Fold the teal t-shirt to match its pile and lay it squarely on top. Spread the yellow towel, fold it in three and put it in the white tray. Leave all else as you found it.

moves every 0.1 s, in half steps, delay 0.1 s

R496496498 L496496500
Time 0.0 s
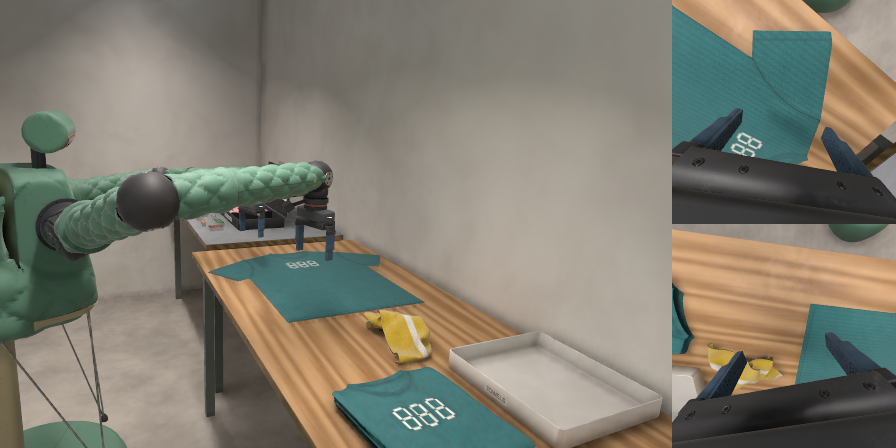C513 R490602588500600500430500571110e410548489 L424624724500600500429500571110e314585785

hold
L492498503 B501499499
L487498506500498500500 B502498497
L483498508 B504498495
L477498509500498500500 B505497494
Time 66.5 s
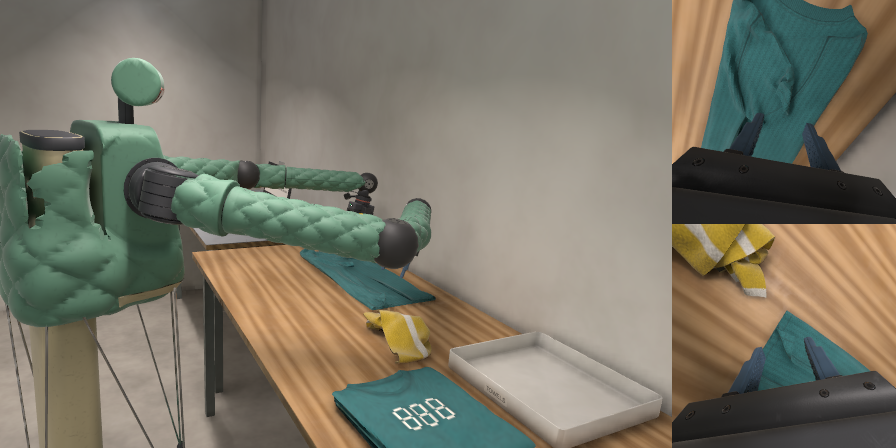C513 R553631643466593484408471528055e535574530 L526630763481598491577520560055e411568742

R482496488500504500500 L499496490500504498500 B503487510
R487496490500504500500 L501498492500504498500 B503487509
R489498489500504500500 L503500492500504500500 B502487509
R487496490500504500500 L503496492500504500500 B502488509
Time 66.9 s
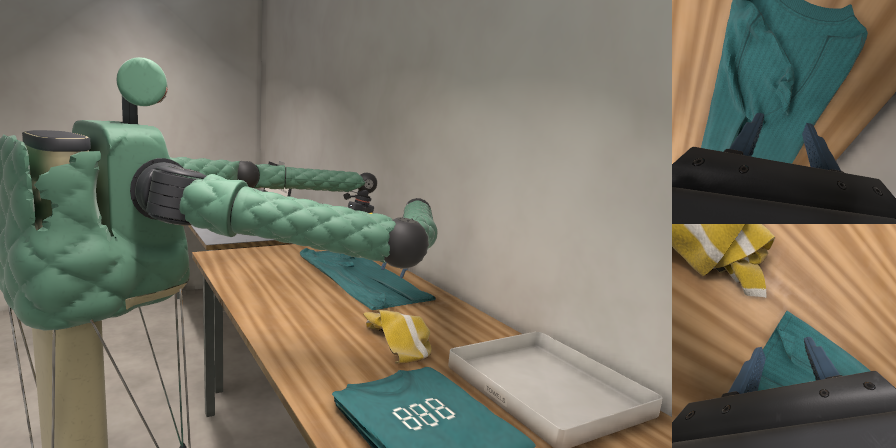C513 R553632643466593484408472528055e540573528 L526630763482598491577520560055e411568739

R487496490500504500500 L501494492500504500500 B502489509
R487494492 L497496494 B502490508
R489496493500502500500 L497498494500502500500e533498474 B501491507
R489496493500504500500 L499498494e533500472 B501492506
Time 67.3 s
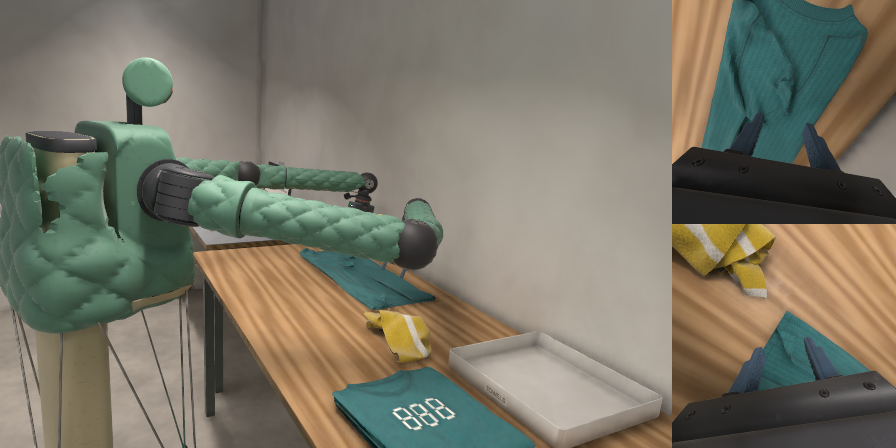C513 R553631643466593484408472528055e545573527 L526630763481598491577520560055e412568737

R489496493 L499494494500502500500 B502492506
R491496495 L499498494500504500500 B502493505
R493500495500502500500 B501494504
R493496495 L498498496 B501495504
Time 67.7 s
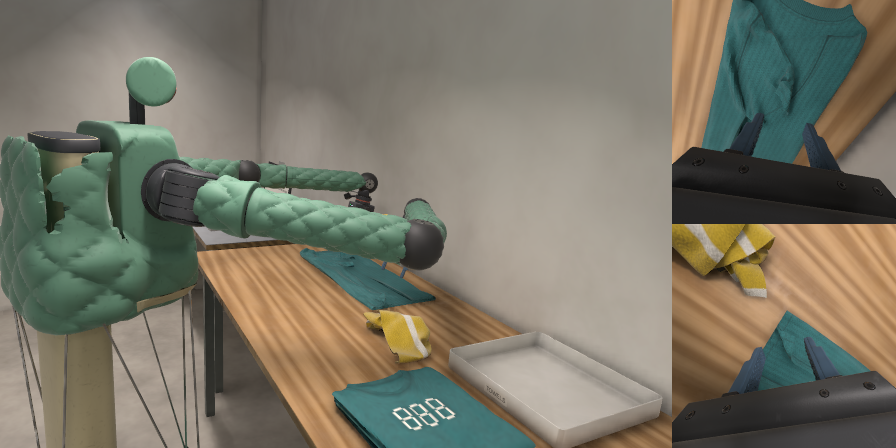C513 R553632643466593484408471528055e549573526 L527630763481598491578520560055e413567735

R494494497 B501496504
R494494499 L496496498 B500497502
L498498498500502500500 B500498501
R496496497 L498496496
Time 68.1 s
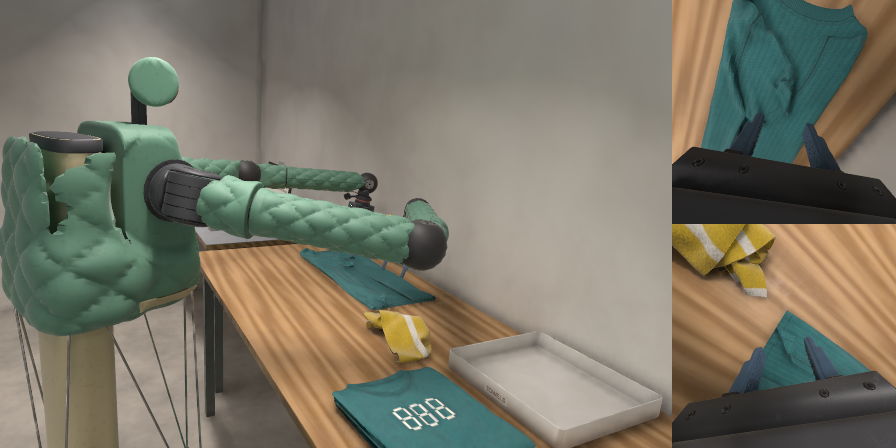C513 R553631643466593484408472528055e550573526 L526630763481598491577520560055e413567734

hold
hold
hold
R502496502502498498500 L495496489500494500500
R509496505502496498500 L495496478502486500500
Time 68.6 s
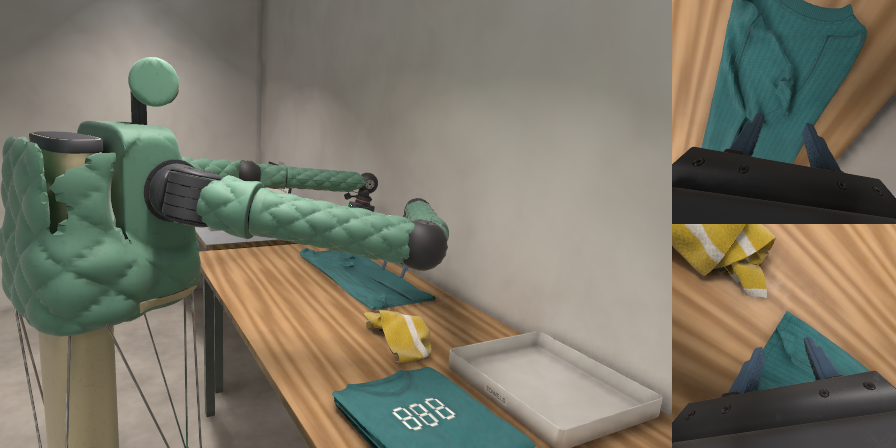C513 R553631643466593484408471527055e551573526 L526630763481598491578520560055e413567734

R515496508502492498500 L496496468504480498500
R520498514504490498497 L495498458504474498497
R524500515505490495500 L496498452504470498500
R528500517505488493500 L497496446504466498500
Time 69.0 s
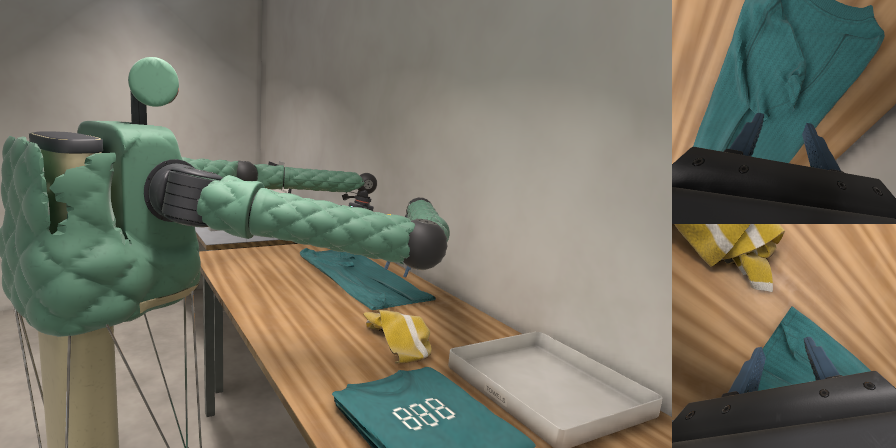C513 R556631644468593484407472523055e551573528 L526630758483598491570518569055e410568737

R528498515505488495500 L497496446504464498500
R526498515505488495500 L497498446504464498500e507508495
R526500515507488493500 L497498444504464498500e505506495
R526500515505488493500 L497496446504464498497e507512493
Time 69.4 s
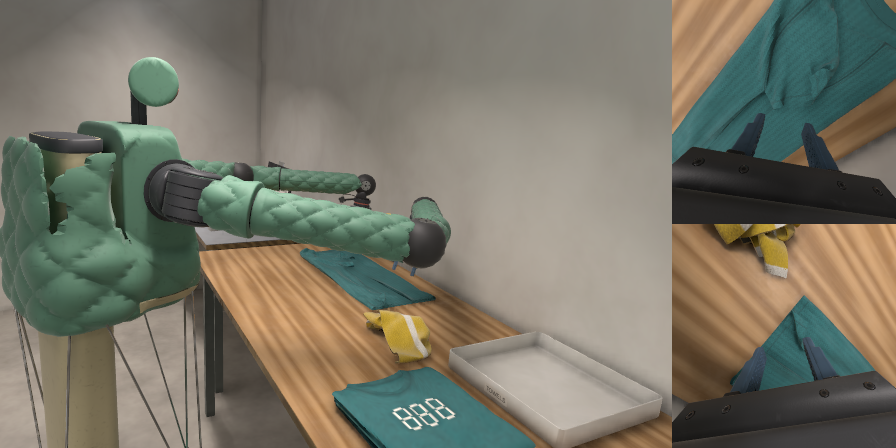C513 R563632648473595486404475512052e551573531 L526630745488599491547514587052e406570739

R524500515505486495497 L497496446504464498497e509520491
R522502515505486495500 L497498446504466498500e511518491
R524502513505488495500 L498498448504466498500
R522500513505488495497 L500496448506464497500
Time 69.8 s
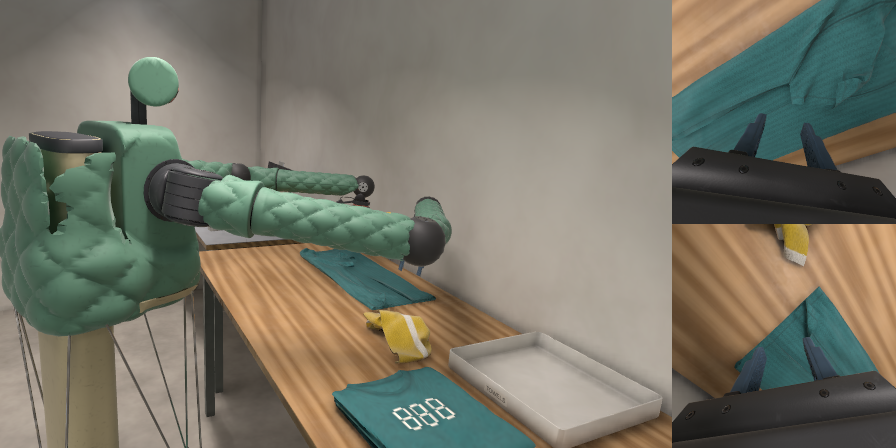C513 R569633651478597487402478502051e551573534 L526630733492599492522510597049e403571741

R522500511505488493500 L500496448506464497500
R520502512507488493500 L499496446504464498500
R518502512507488495500 L499496446504466498497
R518502512505488495500 L501498445504466498500e518508486
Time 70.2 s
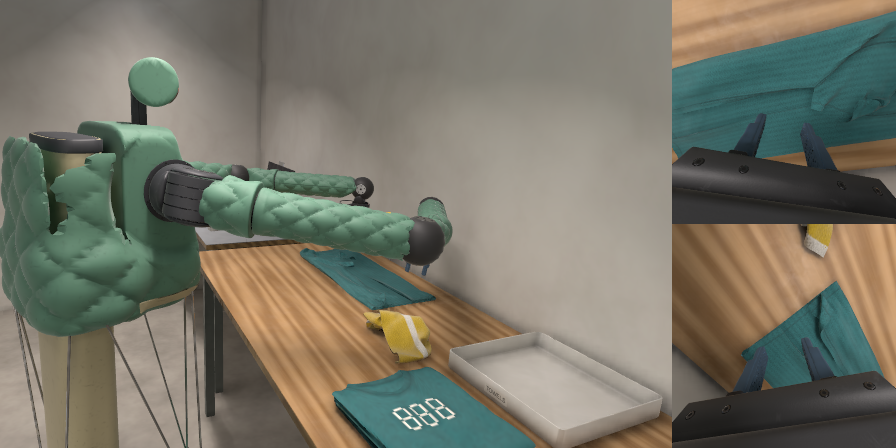C513 R574634654483598490402482492048e551573536 L527630721496600494495506600049e403573741

R518502512505488493500 L502498447504464498500
R515504510505488493497 L502498447504464498500
R513504508505486495500 L501498445504464498500
R511502509505488495500e501500524 L502496449506466499500
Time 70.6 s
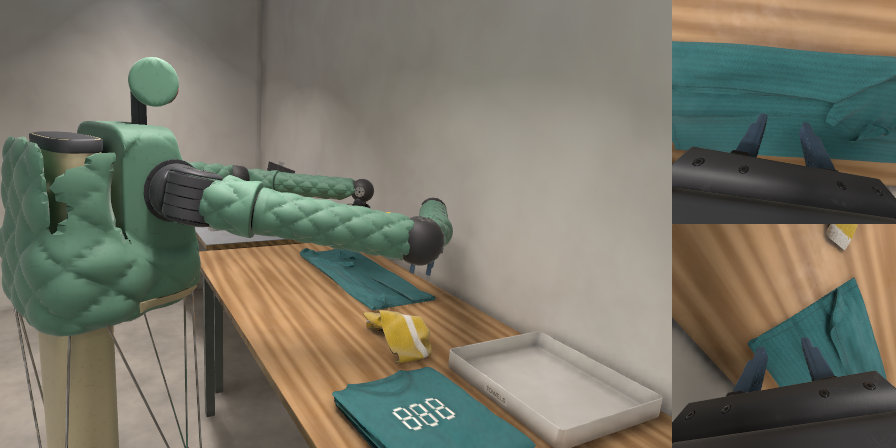C513 R579636657487599492403486482048e551574538 L528630710499600497469503595046e404573739

R511502509505490495500e501500524 L502496449504466500500
R511500507505490495500e498510520 L502498447502464498497
R509502507e499510524 L501500445502464498500
R509504507502496498500e499508526 L502502447500464500500
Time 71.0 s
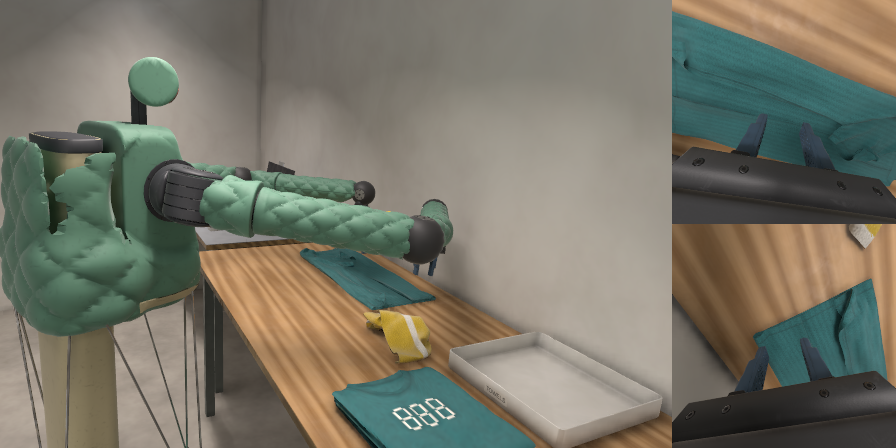C513 R582637659491599495404490473045e551573539 L529630698500600500444500583046e408574737

R509506507502496496500 L502504447500464500500
R507504507502496496497 L504504447500464500500
R505504507502496498500 L504508447500466500500
R507506505502494498500 L503510445500464500500e531516472
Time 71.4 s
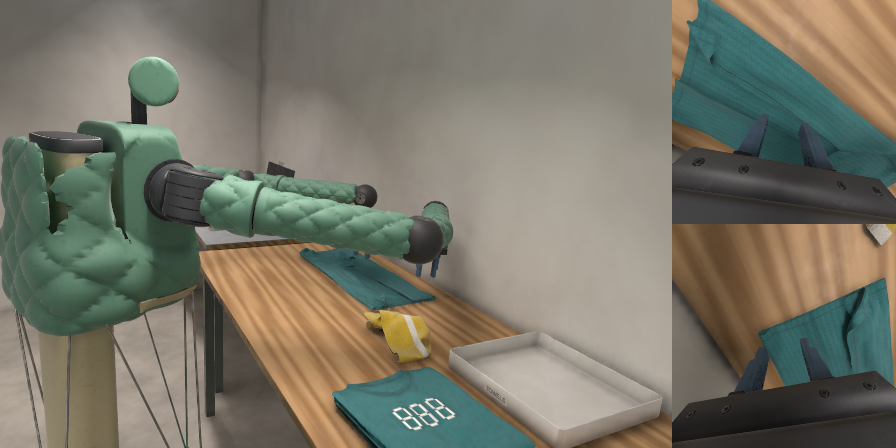C513 R584639660493600496405492470045e551574540 L530632687500600500424500565043e412577733

R509508505 L503510445500464500500e529516472
R507508505502496498500 L503512445500464500500e529522470
R505508505502496496500 L504514447498464500500e530524468
R505510505502496496500 L506516447500466498497
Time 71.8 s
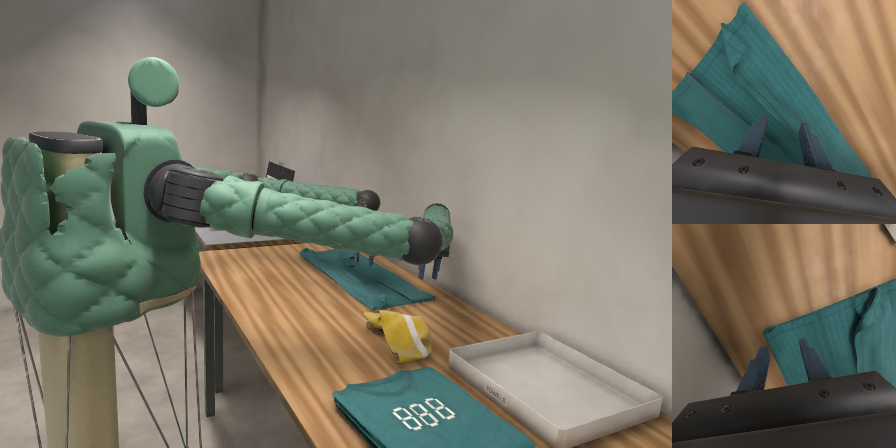C513 R586641661494600497406493467042e551575542 L532635675500600500409500541043e417580729

R505510505502496498500 L506516447500464498500
R506510503500496498497 L506518447500464500500
R506510503500496498497 L506520447500464500500
R504510503502496498500 L506520447500466500500
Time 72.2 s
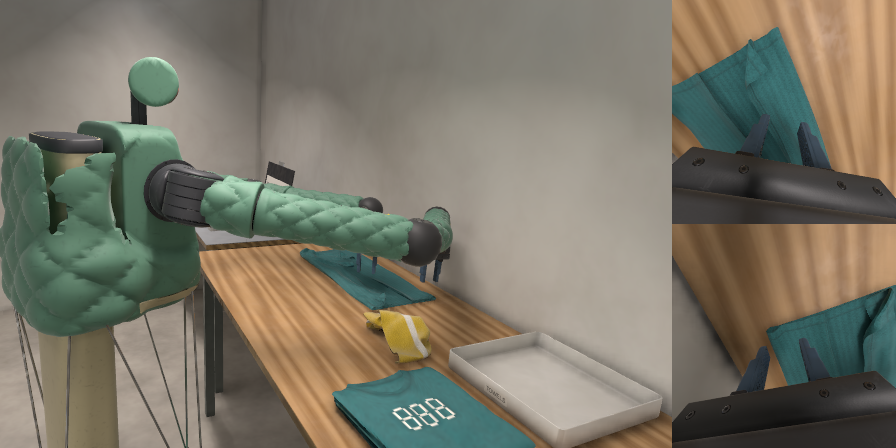C513 R588644662496600498407496464042e551576543 L534639663500600500401500515040e422584723

R502510504502496498500 L506520447500466500500
R500510504502494496500 L508520447500464498500e529524460
R500512504 L507522445500462498500
R500512504502496498500 L508520449500464500497
